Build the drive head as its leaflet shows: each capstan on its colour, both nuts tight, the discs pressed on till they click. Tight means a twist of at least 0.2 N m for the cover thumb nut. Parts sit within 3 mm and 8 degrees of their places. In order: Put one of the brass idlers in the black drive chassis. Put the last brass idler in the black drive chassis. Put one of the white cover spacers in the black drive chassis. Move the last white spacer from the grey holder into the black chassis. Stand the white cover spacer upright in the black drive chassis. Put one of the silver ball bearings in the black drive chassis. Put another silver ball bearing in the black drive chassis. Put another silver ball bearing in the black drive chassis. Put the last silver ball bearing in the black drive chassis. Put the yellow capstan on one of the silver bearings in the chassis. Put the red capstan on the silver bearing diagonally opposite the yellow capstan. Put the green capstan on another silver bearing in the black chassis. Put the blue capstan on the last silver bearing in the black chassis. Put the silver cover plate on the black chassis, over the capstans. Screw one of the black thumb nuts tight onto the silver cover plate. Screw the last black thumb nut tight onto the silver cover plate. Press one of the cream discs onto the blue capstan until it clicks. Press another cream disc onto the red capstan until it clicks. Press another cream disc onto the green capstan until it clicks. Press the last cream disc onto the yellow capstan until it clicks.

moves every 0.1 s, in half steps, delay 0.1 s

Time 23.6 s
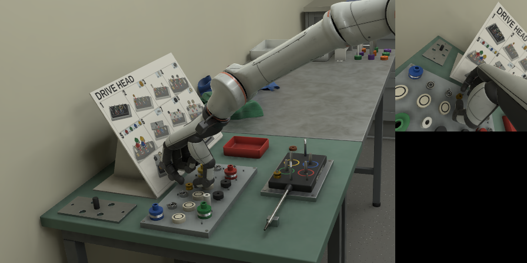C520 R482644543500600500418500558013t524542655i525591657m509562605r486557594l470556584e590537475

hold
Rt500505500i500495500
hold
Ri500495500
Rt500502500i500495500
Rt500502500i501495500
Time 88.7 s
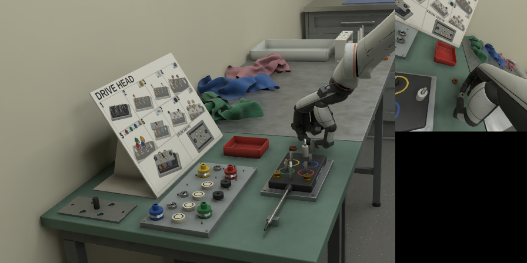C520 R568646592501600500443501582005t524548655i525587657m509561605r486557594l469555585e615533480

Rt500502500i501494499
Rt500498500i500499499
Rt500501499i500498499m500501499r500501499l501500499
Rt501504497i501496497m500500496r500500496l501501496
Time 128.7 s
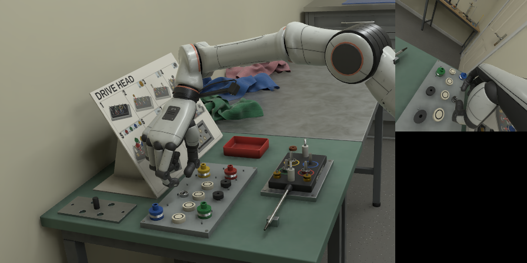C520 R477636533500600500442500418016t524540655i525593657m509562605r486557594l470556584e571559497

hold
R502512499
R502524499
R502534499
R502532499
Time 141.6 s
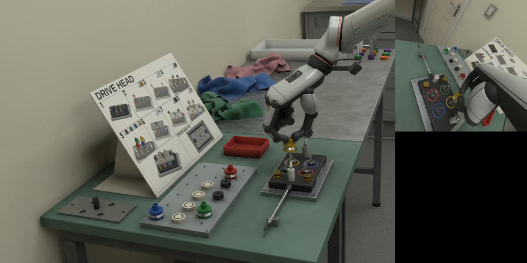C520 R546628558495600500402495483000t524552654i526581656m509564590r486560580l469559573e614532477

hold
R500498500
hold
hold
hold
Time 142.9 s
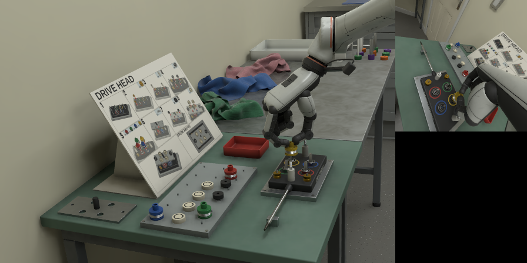C520 R546630558503600500401503483000t525552654i526581656m509564589r486561580l469559572e612533478

R499510498
R501510497
R501510497
R500510500
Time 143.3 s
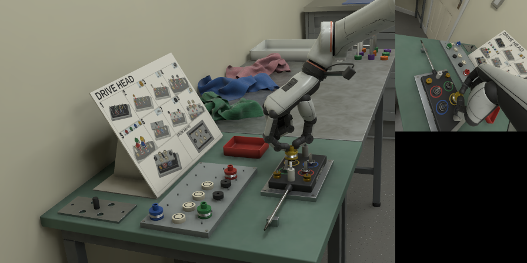C520 R546633558503600500401503483000t525552654i526581656m509564589r486561580l469559572e612533478

R500508500i501492496
R500506500t502506498i500496498
Ri500495498
Rt502507498i501494498
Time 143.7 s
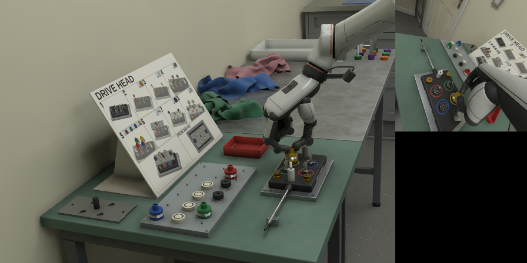C520 R546634558503600501401503483000t526552654i526581656m509564589r486561580l469559572e612533479

R500498500t501508497i501493497
hold
hold
hold
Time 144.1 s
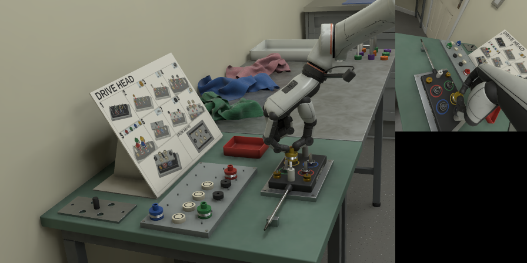C520 R546634558503600501401503483000t526552654i526580656m509564589r486561580l469559572e612533479

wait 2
Rt501505498i501496498
R501498497t500501500i500499500
Rt500499500i500501500
R500496500t500498500i500501500
R500492500t500498499i500502499
R499484498t500497500i500503500
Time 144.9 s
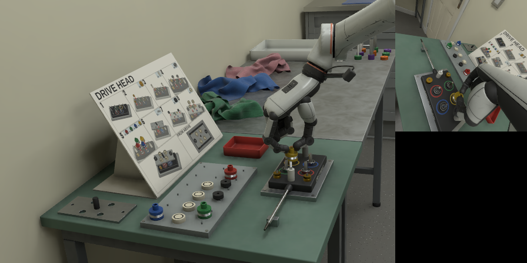C520 R546634558503600501401503483001t526550654i526582656m509564589r486561580l469559572e612533479

R489476497i499503500m500499502r500499501l500499501
R476472496t499498501i499503501m500499508r500496504l501497504
R454484494m500499508r500497509l501497508
R433498490501500502500i500501500m500500509r500500507l501498507
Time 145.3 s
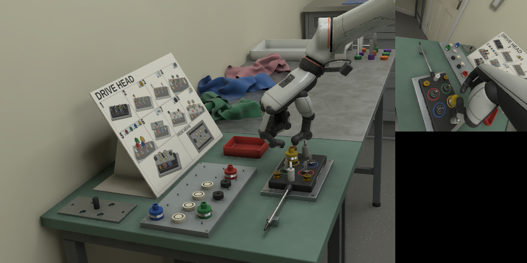C520 R544629558503600501401503483005t526547654i525585656m509563592r486559581l469558574e612533478

R413510489499500503500m500499508r500500504l500500503
R403518488m500499507r500500503l500500502
R400522487500500504500m500500503r500500503l501500502
R407522488m500501502r500500503
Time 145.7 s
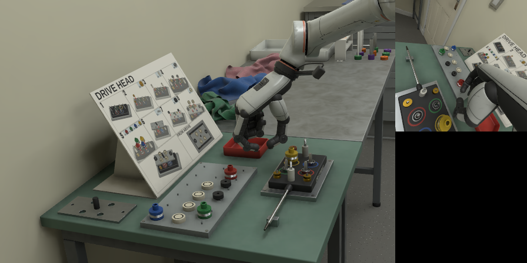C520 R526631556503600500401503483006t525547655i525587656m509561603r486558589l469556580e605535482

R425518490r500500503l501500503
R445514492
R469510496r500499502
R487506499500500504500m500500501
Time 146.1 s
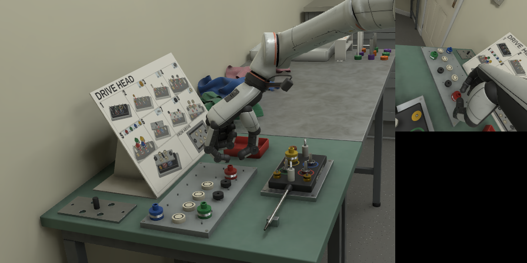C520 R509635554502600499401502483006t525547655i525587656m509562605r486558593l470556584e598538486

hold
hold
R502498499
hold
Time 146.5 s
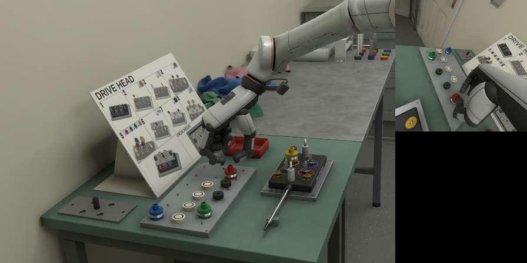C520 R507636554501600500401501483006t525547655i525587656m509562605r486557594l470556584e597539487

hold
R501510497
R501520497501500502500
R501522497
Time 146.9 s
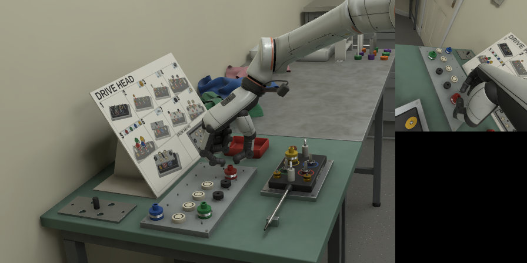C520 R507638554500600500401500483006t525547655i525587656m509562605r486557594l470556584e597539487

R503516498
hold
R502500499
hold
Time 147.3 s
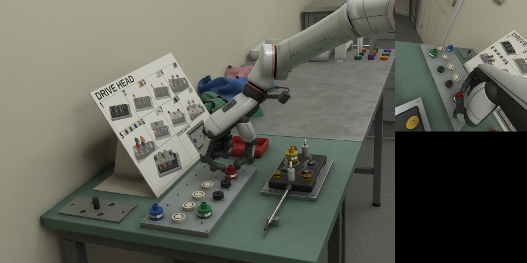C520 R507641554500600500401500483006t525547655i525586656m509562605r486557594l470556584e597539487

hold
Rt499505500i500496500
hold
Rt500504500i501496500
Rt500497500i500496501
Rt500500499i500499500
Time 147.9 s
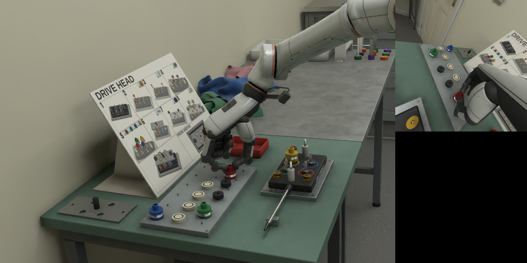C520 R507641554500600500401500483000t524551655i526583656m509562605r486557594l470556584e597539487

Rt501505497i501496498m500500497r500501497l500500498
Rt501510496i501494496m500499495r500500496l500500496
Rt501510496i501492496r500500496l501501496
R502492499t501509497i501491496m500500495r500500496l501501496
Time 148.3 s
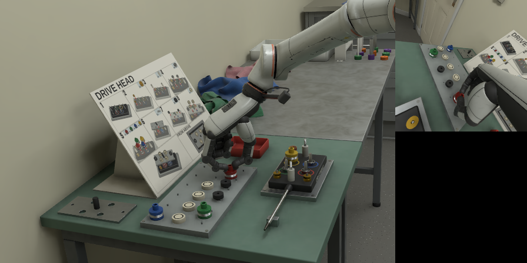C520 R507641554500600500401500483000t524552653i526581656m509562602r486557591l470556581e597539487

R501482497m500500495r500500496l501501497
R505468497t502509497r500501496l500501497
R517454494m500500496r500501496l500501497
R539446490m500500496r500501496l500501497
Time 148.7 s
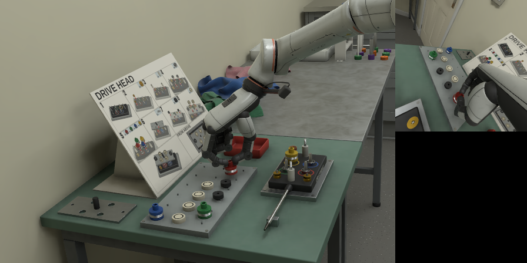C520 R508637553500600500401500483000t524553654i526580656m509561596r486558586l470558577e598539486

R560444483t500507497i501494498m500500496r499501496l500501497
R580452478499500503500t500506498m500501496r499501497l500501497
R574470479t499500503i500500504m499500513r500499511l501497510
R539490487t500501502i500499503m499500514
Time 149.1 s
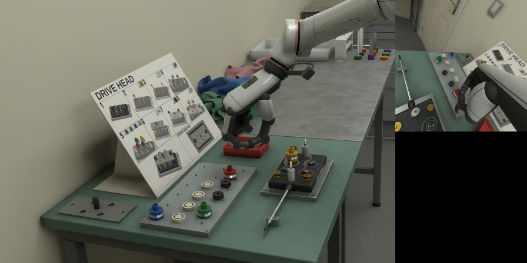C520 R522626550497600501401497483000t525558652i527575654m510562591r486558582l469559574e606534477

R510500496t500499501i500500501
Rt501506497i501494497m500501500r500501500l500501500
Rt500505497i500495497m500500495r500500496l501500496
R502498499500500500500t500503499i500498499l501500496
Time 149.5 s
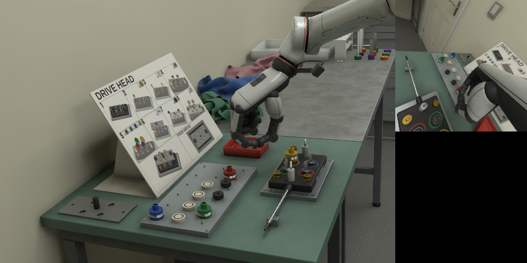C520 R524625549498600500401498483000t525558654i527575656m509562603r486558592l470556583e609533475

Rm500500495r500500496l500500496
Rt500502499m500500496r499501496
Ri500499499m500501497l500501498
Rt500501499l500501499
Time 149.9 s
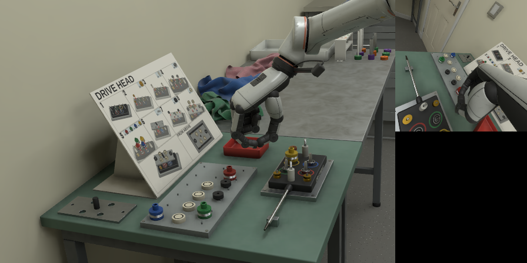C520 R525625549498600500401498483000t524558654i527575656m509562598r486557587l470556579e609532475

Rr500501499
Rr500501500
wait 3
R484510501i500499500m500500501
R465522505t500497500i500503500m500500503r500499502l501499502
R440536510501500497500t500492500i499509500r500500503l501498504
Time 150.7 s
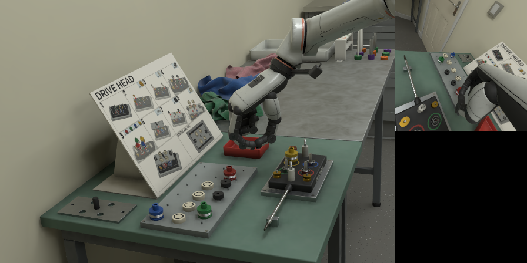C520 R522627550498600500401498483000t524557654i526576656m509562597r486559586l469557578e608533476

R423542513501500497500t500489501i499511500m500500503r500500503l501498504
R431538510m500500503r500500503l501499503
R457526506t500496500m500500503r500500503l500500503
R481512503501500502500m500500503r500500503
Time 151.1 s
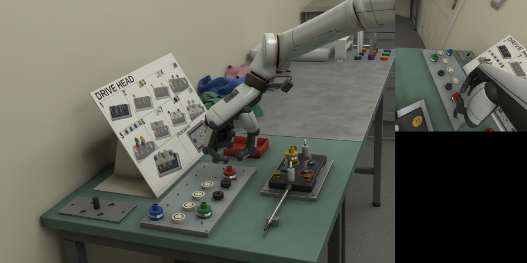C520 R508635552501600499401500483007t524547655i525587656m509562601r486558590l470555583e599537484

R496502500501500502500m500500503
Rr500499502
R501498497m500500502
hold
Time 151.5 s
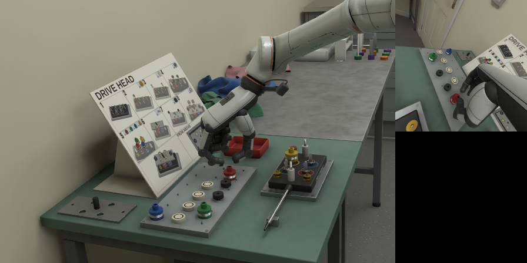C520 R507636552500600500401500483007t524546654i525587657m509562604r486557593l470555584e597538486

hold
hold
R502508499
R503518498
R503522498
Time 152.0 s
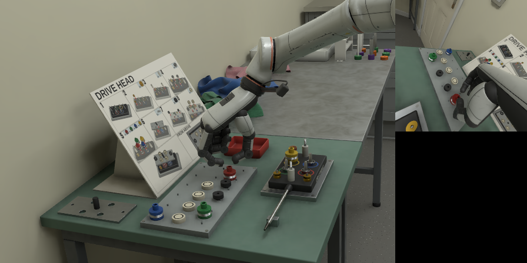C520 R506637552500600500401500483007t524546654i525587657m509562605r486557594l470555584e597538486

R502516499
hold
R501500497t500501500
R501498497
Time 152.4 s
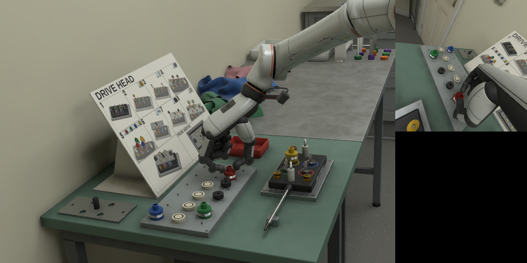C520 R507641552500600500401500483007t524546654i525587657m509562605r486557594l470555584e597539487

hold
Rt500502500i500498500
Rt500504500i500496500
hold
Rt500503500i500496500
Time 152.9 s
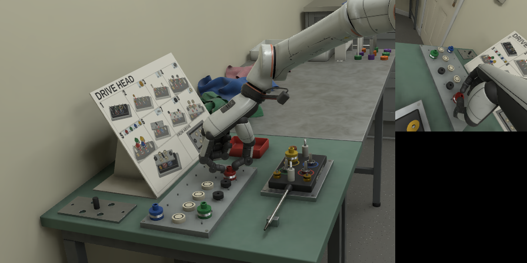C520 R507641552500600500401500483003t524549654i525585657m509562605r486557594l470555584e597539486

Rt500503500i500496500
Rt500499500i500499500
Rt501502498i501497498m499500499r500500499l501501499
Rt501506497i501494496m500499495r500500496l501501497
R502498499t501509496i501491495l501501496
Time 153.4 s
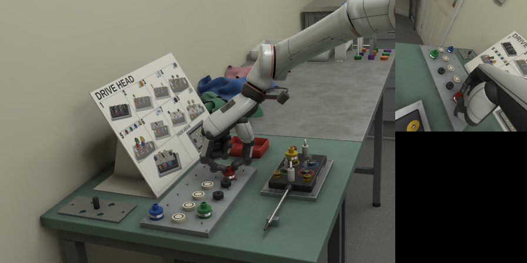C520 R507641552500600500401500483001t524550654i526582657m509562605r486557594l470555584e597539486

R504486500i501492496m500500495r500500496l501501496
R511472498t501509496i502491496m500500495r500500496l501501496
R526456493r500500496
R548448486501500502500m500500496r500501496l500501497
